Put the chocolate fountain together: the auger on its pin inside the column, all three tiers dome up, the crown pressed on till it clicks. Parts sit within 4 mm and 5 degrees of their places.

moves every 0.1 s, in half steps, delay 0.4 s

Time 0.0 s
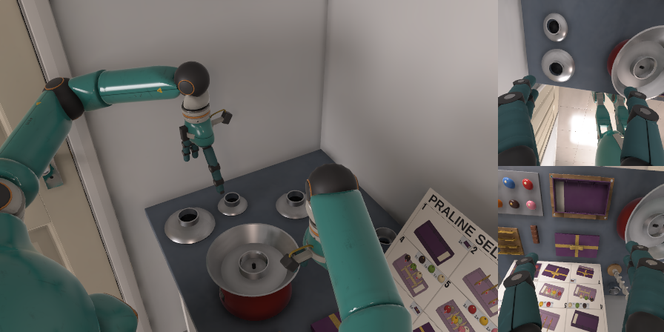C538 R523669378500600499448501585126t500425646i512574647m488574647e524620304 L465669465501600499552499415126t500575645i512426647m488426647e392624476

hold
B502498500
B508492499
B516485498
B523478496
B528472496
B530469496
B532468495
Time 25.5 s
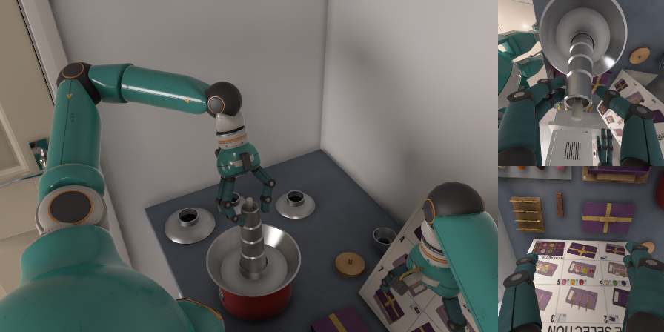C538 R562669366500600499450501587126t500425646i512574647m488574647e560620292 L493666426519592465585502552047t500532645i512469646m488469646e409610464

L498478501t500513500i500487501m500487501
L498460501499500498500t500512500
L498444501i500493500m500493500
L496434504498502496500
L489440510496504496500
L481466521494512496500
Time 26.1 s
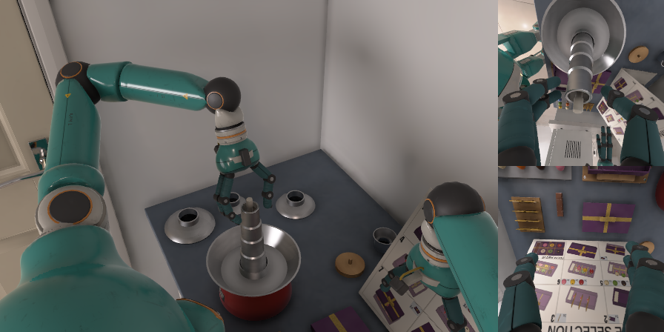C538 R562669366500600499450501587126t500425646i512574647m488574647e560620292 L492661426520592465585502552068t500543646i512458647m488458647e408609464

L476496532495520498500
L468524543493528499500
L462544548491534500500
L460552549491536500500
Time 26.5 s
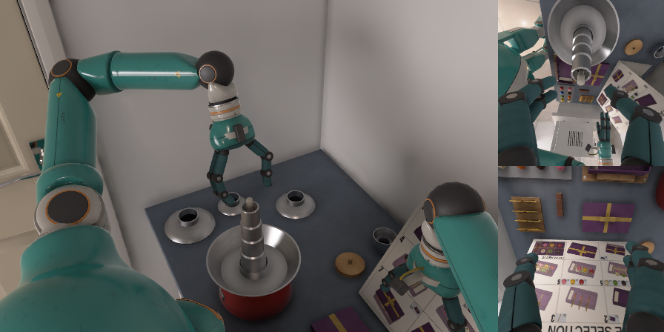C538 R562669365500600499450500587126t500425646i512574647m488574647e560620292 L490649428521590462587500548073t500546646i512455647m488455647e405607463

L461554551492536502500
L461554551492534502500
L461556551492534502500e511506504
L461554551494536501500e514508506
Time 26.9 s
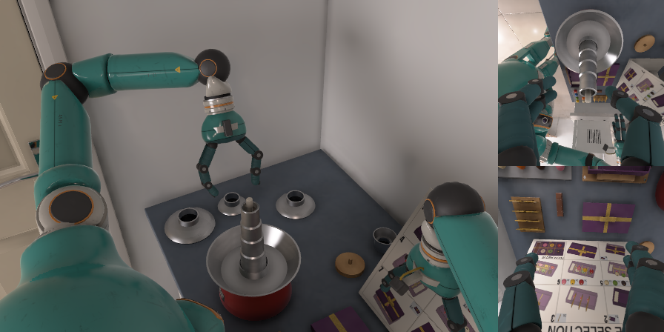C538 R562669366500600499450500587126t500425646i512574647m488574647e560620292 L482657438511587453596502526074t500546646i512455647m488455647e401610463

L461552551495536503500
L459554552493536504500
L463552550493534504500
L462554548494534505500
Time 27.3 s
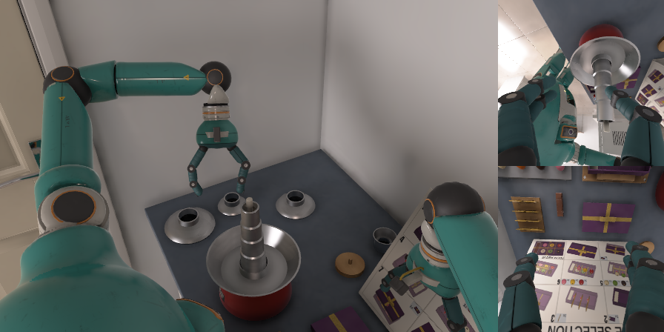C538 R562669366500600499450501587126t500425646i512574647m488574647e560620292 L473669450497584446600504500074t500546646i512455647m488455647e402612464

L460554549494536505500
L460554549494536505500
L462554548496534504500
L462554548496534506500
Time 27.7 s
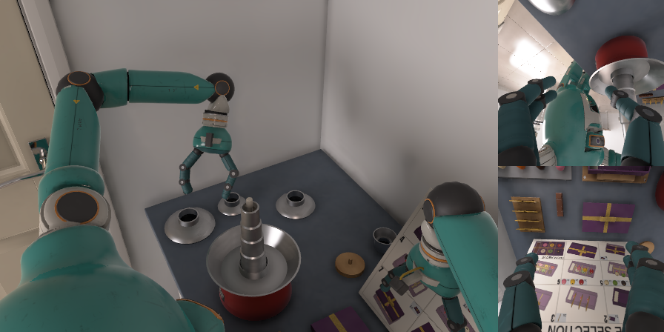C538 R562669366500600499450501587126t500425646i512574647m488574647e560620292 L464681461480581445596506474074t500546646i512455647m488455647e408617466

L462554548496534506500
L466548544496532506500
L471540537496526506500
L479528526497518504500
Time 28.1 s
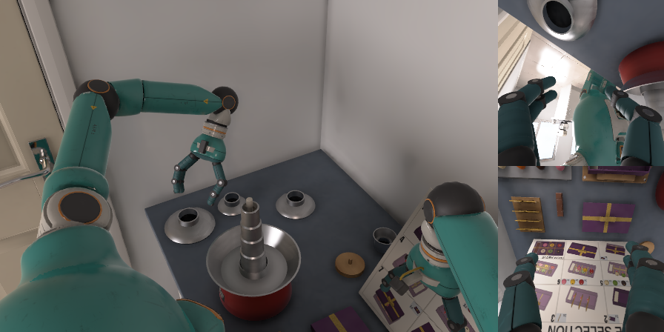C538 R562669366500600499450501587126t500425646i512574647m488574647e560620292 L455693472462577449586508449074t500546646i512455647m488455647e414624468

L486518516501512502500
L495508507
L501502502500502500500
hold
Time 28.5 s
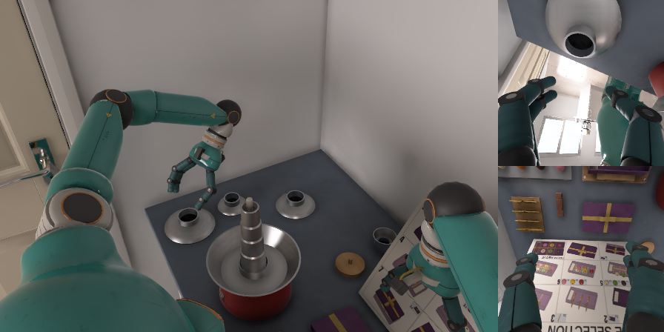C538 R562669366500600499450501587126t500425646i512574647m488574647e560620292 L448701480450574455574510434074t500546646i512455647m488455647e419629469

L500500500
hold
L500506500
L500514500
